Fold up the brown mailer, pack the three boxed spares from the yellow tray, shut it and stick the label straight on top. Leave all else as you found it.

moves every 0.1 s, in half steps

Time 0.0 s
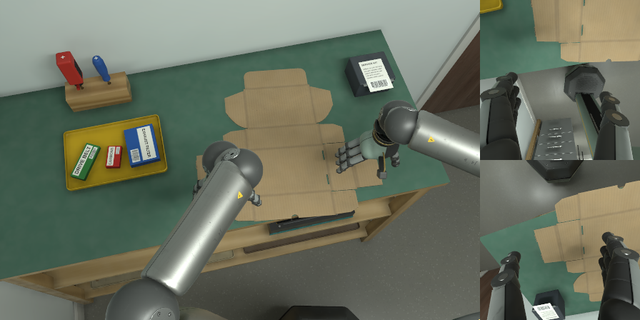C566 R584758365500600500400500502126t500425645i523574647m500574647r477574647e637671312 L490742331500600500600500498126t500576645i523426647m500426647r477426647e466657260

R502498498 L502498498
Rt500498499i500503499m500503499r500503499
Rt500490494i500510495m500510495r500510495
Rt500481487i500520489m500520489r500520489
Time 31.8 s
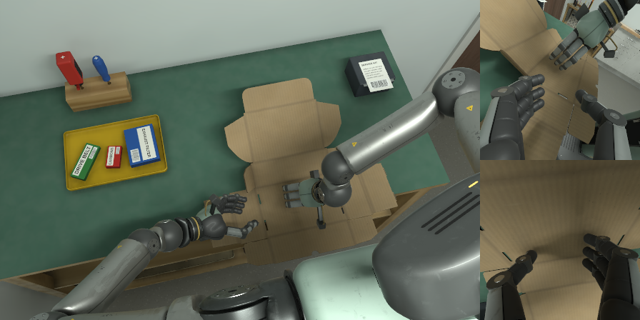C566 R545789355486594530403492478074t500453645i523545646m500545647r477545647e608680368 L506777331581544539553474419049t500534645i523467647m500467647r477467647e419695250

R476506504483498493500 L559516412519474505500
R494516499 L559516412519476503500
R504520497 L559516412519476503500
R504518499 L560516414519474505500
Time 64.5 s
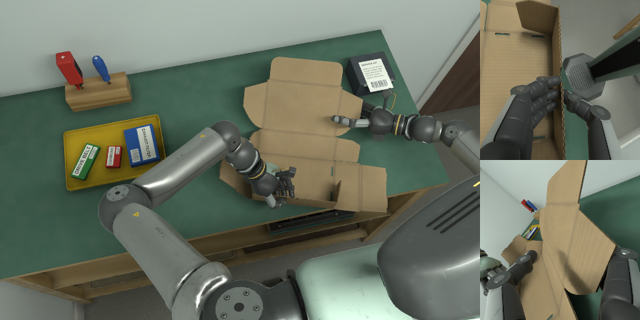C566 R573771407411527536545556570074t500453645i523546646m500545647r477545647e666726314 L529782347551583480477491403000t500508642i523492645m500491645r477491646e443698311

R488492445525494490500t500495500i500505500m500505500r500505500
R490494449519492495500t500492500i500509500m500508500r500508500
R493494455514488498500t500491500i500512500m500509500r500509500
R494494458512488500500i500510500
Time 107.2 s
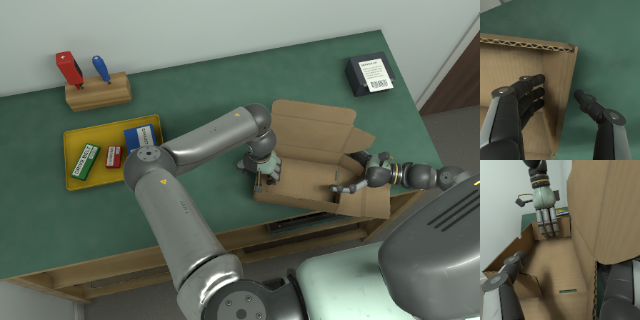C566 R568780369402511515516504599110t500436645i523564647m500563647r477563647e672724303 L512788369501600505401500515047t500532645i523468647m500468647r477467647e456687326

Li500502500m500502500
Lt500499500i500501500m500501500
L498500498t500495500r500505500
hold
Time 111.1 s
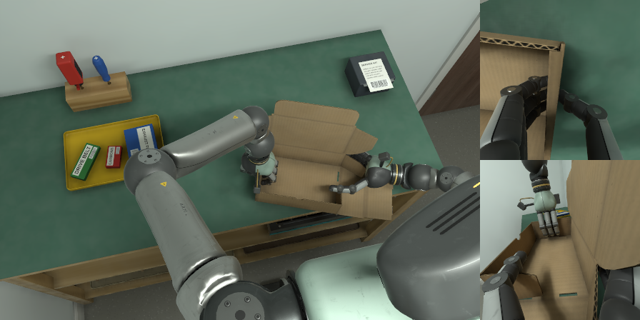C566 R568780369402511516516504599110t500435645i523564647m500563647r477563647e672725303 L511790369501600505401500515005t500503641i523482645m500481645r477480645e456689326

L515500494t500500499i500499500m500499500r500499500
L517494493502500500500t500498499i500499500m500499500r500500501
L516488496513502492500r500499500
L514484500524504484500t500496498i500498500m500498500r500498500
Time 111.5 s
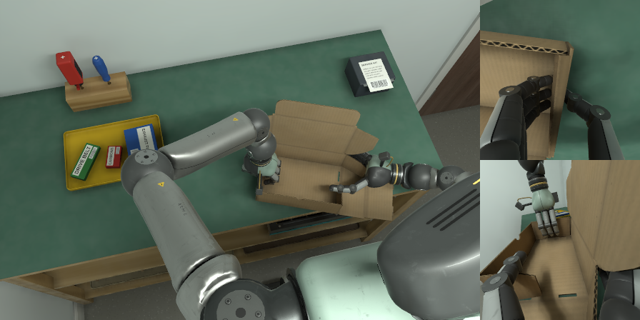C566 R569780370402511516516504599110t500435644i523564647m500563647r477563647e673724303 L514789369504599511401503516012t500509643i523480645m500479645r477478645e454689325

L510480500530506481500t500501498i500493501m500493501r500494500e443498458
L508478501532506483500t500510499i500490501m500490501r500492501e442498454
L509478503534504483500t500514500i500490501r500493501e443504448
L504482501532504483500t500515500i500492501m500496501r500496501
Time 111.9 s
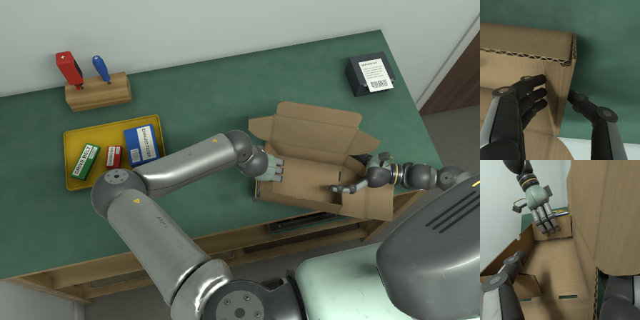C566 R568780369402511516516504599110t500435645i523564647m500563647r477563647e673724303 L516785371518593533403511521032t500521643i523469646m500470646r477471646e442689315

L500484500532504485500t500512501m500500501r500499501
L498486498534502487500t500505501m500503500r500503500
L498486498535502489500t500500501m500505500r500505500
L497488496535502493500t500498501m500505500r500505500
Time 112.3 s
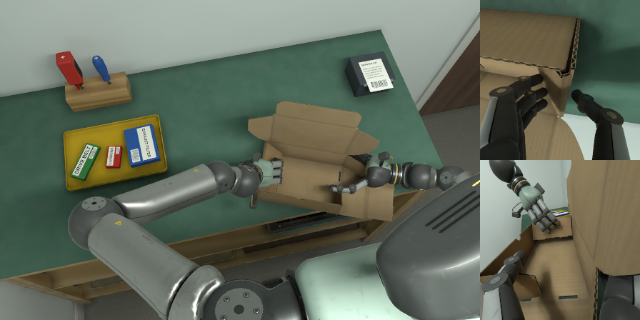C566 R568780369402511515516504599110t500435645i523564647m500563647r477563647e673724303 L517782371526582552405514526038t500528644i523465647m500472646r477472647e433692302

L497490496536500495500t500498500i500503500m500501500r500501500
L497490496536500495500t500488497i500508499m500505499r500505499
L497488496537500492500t500479492i500514497m500510497r500510497
L495490495536498495500t500479491i500513497m500511497r500511497e500530472
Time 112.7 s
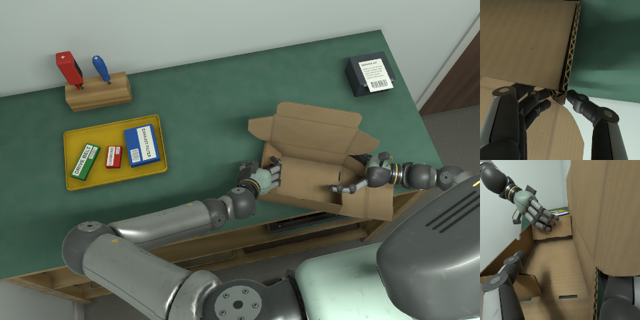C566 R568780369402511515516504599110t500435645i523564647m500563647r477563647e672724304 L516779371530562572405511530018t500516641i523472646m500480645r477481645e429698292

L495492497522498497500t500485495i500513498m500510498r500510498
L502496500510500498500t500495500i500507500m500504500r500504500
L504498501t500500502i500503501m500502501r500500501
L504498499t500502502i500500501
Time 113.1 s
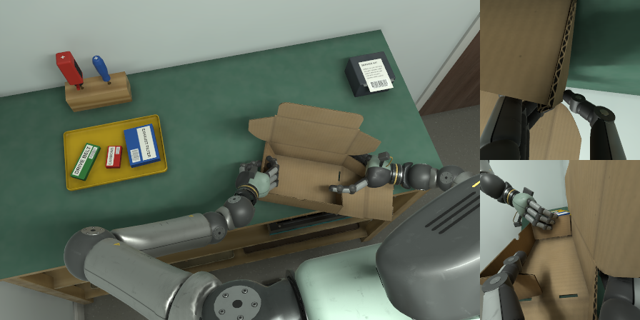C566 R568780369402511515516504599110t500435645i523564647m500563647r477563647e673724303 L516779371530557577405510530011t500513642i523478646m500483645r477486644e430701290

Lr500499501
Lt500501501r500499501
Lt500501501i500501500m500500501r500498501
Lt500501501m500499501
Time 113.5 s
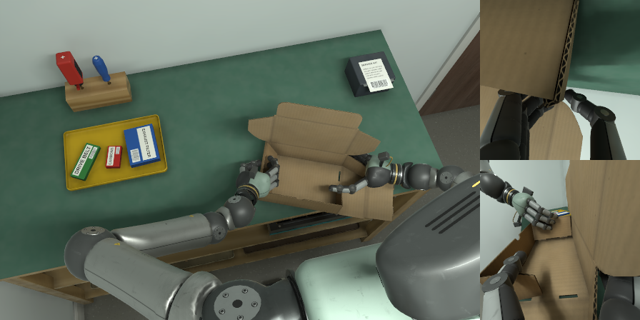C566 R568780369402511515516504599110t500435645i523564647m500563647r477563647e673724303 L516778371531556577405510530014t500516644i523476647m500484646r477484646e430701290

Lt500501501i500501500
hold
hold
hold
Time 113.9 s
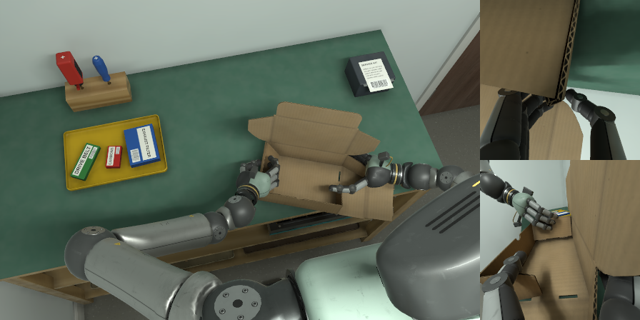C566 R568780369402511515516504599110t500435645i523564647m500563647r477563647e673724303 L516778371531556577405510530016t500517645i523476647m500483646r477484646e430701290

Li500501500r500499501
L498496498500502500500t500493497i500503499m500503499r500503500
L492492501t500484493i500509498m500508498r500508498
L492492501500502500500t500475487i500515495m500513495r500513495
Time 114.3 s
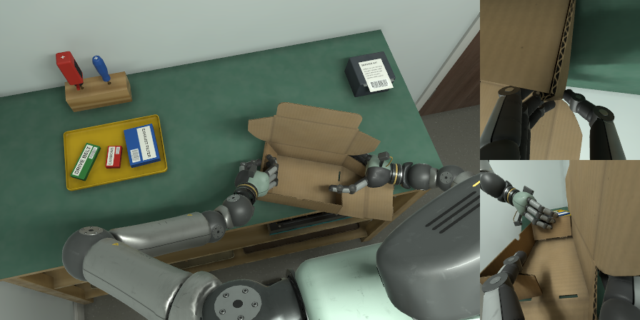C566 R568780369402511515516504599110t500435645i523564647m500563647r477563647e672724304 L516777371531557576406510531008t500512642i523478647m500485646r477488645e429700290

L496496501t500477488i500516495m500513495r500512495
Li500513496m500516494r500509497
L502498498t500482490i500507498m500517493r500508497
Li500505499r500509497
hold
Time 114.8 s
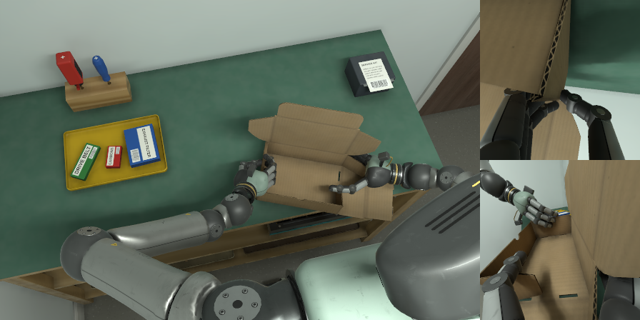C566 R568780369402511515516504599110t500435645i523564647m500563647r477563647e673724303 L515777371532556576406510532002t500508641i523487645m500487645r477493644e429699290

Lr500509496
L500502498t500481490m500517493r500510496
L500508498
L502514498
L502516498
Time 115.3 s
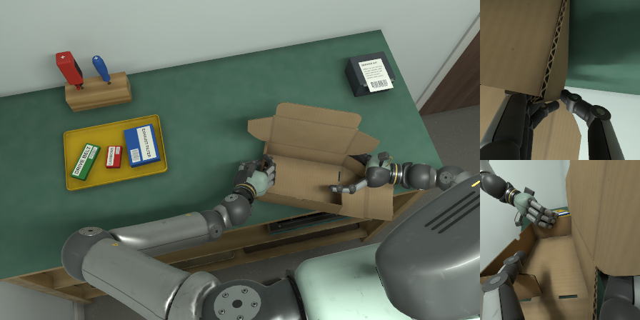C566 R568780369402511515516504599110t500435645i523564647m500563647r477563647e672724304 L515778371532556576406510532002t500508642i523487645m500487646r477493644e429700290

L501518496
L501520494r500511495
L501524494
Lt500480488i500509496m500514494r500509496
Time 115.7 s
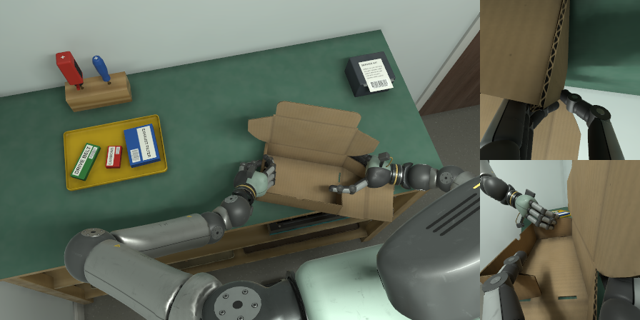C566 R568780369402511515516504599110t500435645i523564647m500563647r477563647e672725304 L515780372532555577406511532002t500507642i523487645m500487646r477493644e430701290

hold
hold
L501524492t500483491i500507498m500513496r500507497
L501526492t500486493i500505498m500511496r500506498
L501528492t500487494i500505499m500510497r500505498
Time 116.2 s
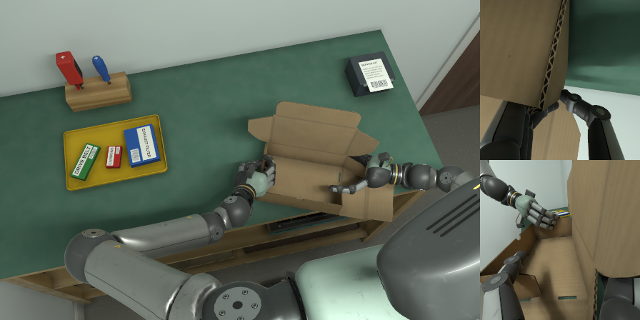C566 R568780369402511515516504599110t500436645i523564647m500563647r477563647e672725304 L515780372532554577406511532002t500507641i523487644m500487646r477492644e430701290

L501530492t500489495i500504499
Lm500509497r500504499
Lt500490496i500503499
Lr500504499
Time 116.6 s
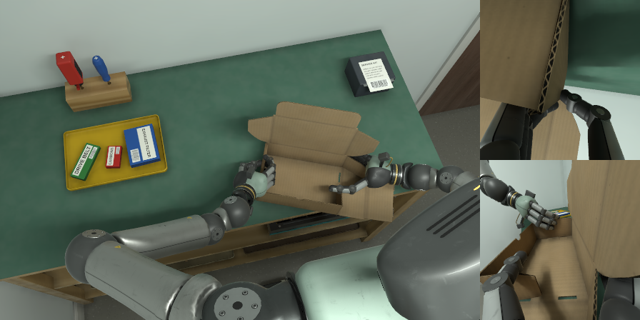C566 R568780369402511515516504599110t500436645i523564647m500563647r477563647e672725304 L515780372532554578406511532003t500507642i523486645m500486646r477492644e430702290

Lt500491496
Lm500509497r500503499
hold
Lt500492497m500508498
Lt500494498i500501500m500507498r500502500
L501530492t500495498r500501500
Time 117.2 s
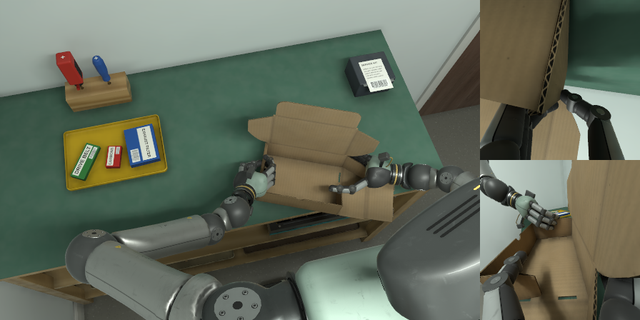C566 R568780369402511515516504599110t500436645i523564647m500563647r477563647e672725304 L515780372532554578406511532003t500508642i523486645m500486646r477492644e430702290

L501532492m500506498
Lt500496499i500501500r500501501
L501532492
Lr500500501
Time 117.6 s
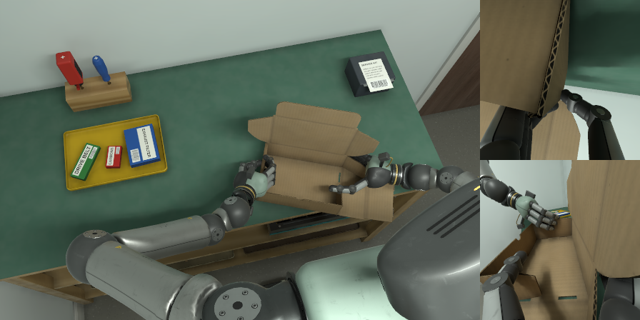C566 R568780369402511515516504599110t500436645i523564647m500563647r477563647e672725304 L515780372533553578406511532004t500509642i523486645m500486646r477492643e430702290

Lt500496499i500500499
hold
Lm500505499
Li500500501
hold
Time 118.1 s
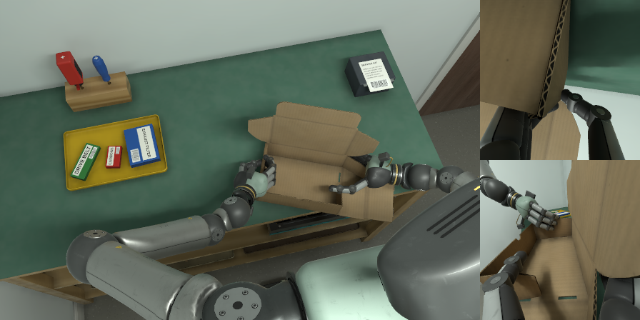C566 R568780369402511515516504599110t500436645i523564647m500563647r477563647e672725304 L515780372533553578406511532005t500509642i523485645m500486646r477492643e430702290

hold
hold
L500528490
Rt500502501i500498500 L501522492
R500502500t500505501i500497500m500499500r500499500 L501518492
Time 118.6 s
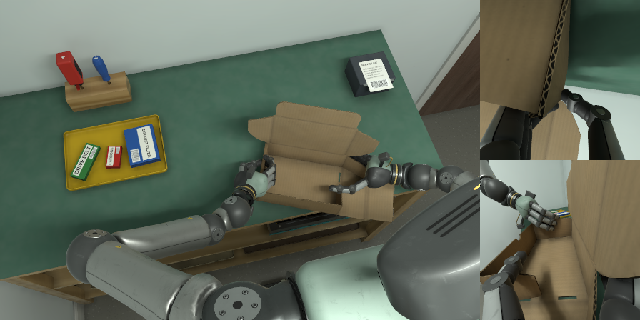C566 R568780369402511515516504599110t500436645i523564647m500563647r477563647e672725304 L515780372532554578406511532005t500509643i523485646m500486647r477492643e430702290

Rm500498500 L501516492
R500502498t500505501r500498500 L501514492
Rr500499500
Rt500502501
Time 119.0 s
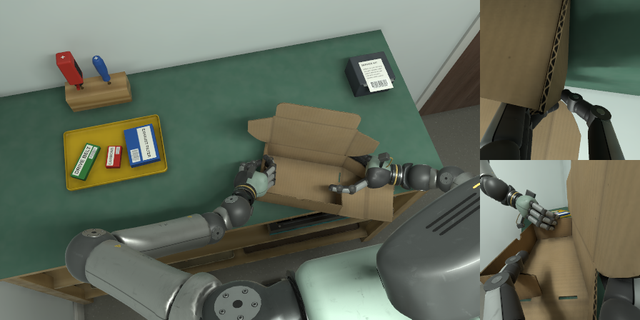C566 R568780369402511515516504599105t500438645i523561647m500561647r477561647e672725303 L515780372532555577406511532005t500509643i523485646m500486647r477492643e430702290

Rt500501500m500501500r500501500
Rt500500501i500501500
R500502500t500499500m500502500
Rr500501500 Lt500494497i500502499m500506498r500500501
Lt500488495i500505498m500509497r500503500
Lt500488494m500510496
Lt500487494i500505498r500504499
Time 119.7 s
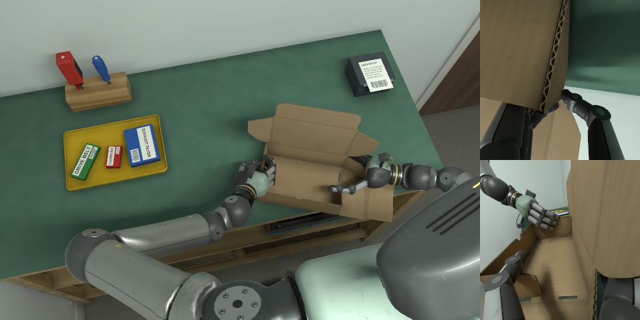C566 R568780369402511515516504599109t500437645i523562647m500563647r477563647e672725303 L515780372532555577406511532004t500509643i523486645m500487647r477492644e430702290

Rt500501500
Li500503499
hold
Rt500502501i500499501m500499500
Rt500503501r500499500
Ri500498501 L501516492
Rt500504500m500499500r500498500 L501520492
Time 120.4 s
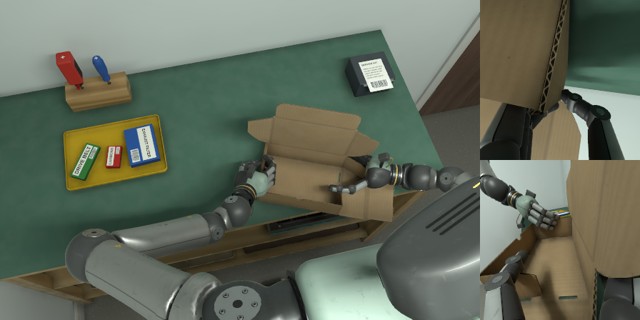C566 R568780369402511515516504599107t500438646i523562647m500563647r477562647e672725303 L515780372532555577406511532004t500509643i523487645m500487647r477492644e430702290

Ri500498500 L501526492t500489495
L501532492
Rt500501500i500499500r500501500 L501536492
Rt500499500
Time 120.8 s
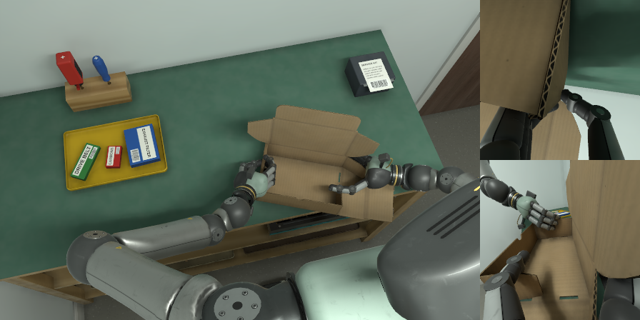C566 R568780368402511515516504599104t500440645i523560647m500562647r477561647e672725303 L515780372533553578406511532003t500509643i523487645m500487646r477492643e431702290

Rt500498500i500501500m500501500 Lr500503500
Rr500501500
Rt500499500
Rt500499500i500501500m500501500
hold
Rt500499500r500501500
hold
Rt500501500i500499500
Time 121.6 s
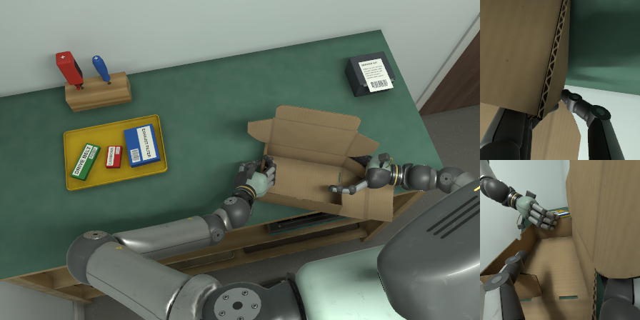C566 R568780369402511516516504599108t500437645i523562647m500563647r477563647e672725303 L515780372533553578406511532003t500508642i523487645m500487646r477492643e431703290

Rt500502500m500499500r500499500 L500530490
Rt500503501i500498500m500498500r500498500 L500522490
Rt500503501 L501516492
L501512492495502505500
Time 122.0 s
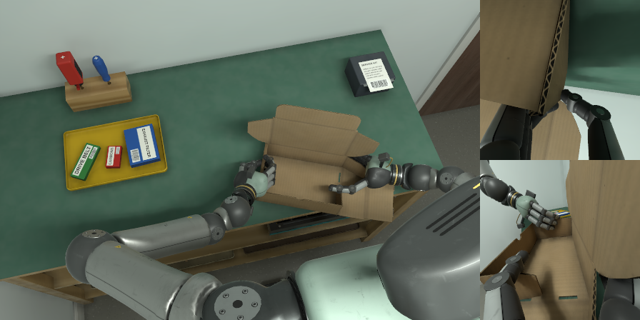C566 R568780369402511516516504599105t500438646i523561647m500562647r477562647e672725303 L515780372532555577406511532004t500508643i523487645m500487646r477492643e430702290

Rt500501500 L501510492496502513500e504496514
Ri500501500m500501500r500501500 L503508491497500521500e509500519
Rt500499500 L503508491500500524500e513506518
L503508491502500524500
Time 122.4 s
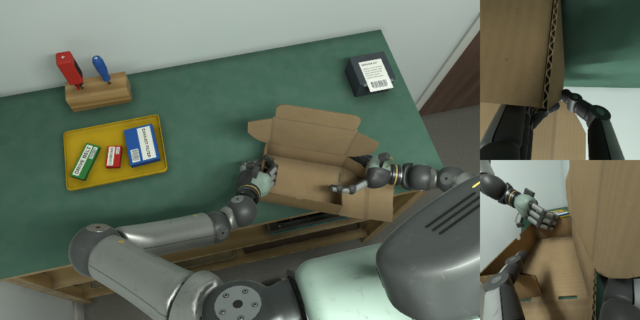C566 R568780369402511516516504599107t500437645i523562647m500562647r477562647e673725303 L515780372525557578405498532004t500509643i523485646m500487646r477494643e431702292

Rm500501500 L501512492500500516500i500505498m500508497r500501501
Rr500501500 L501518492
L499522492
L499526492
